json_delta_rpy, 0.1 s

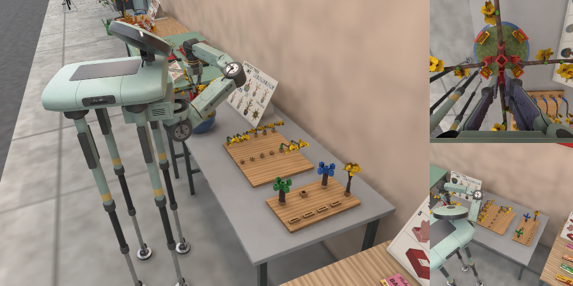R 320 443 271, 0 -5 -100, 97 24 -1, 11. Base. Camera 372 -1325 1070, 1 83 -56, 99 -7 -8

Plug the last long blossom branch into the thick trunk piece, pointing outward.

{"arm": {"position": {"x": 0.3, "y": 0.8, "z": -1.0}, "grip": 0.00}}
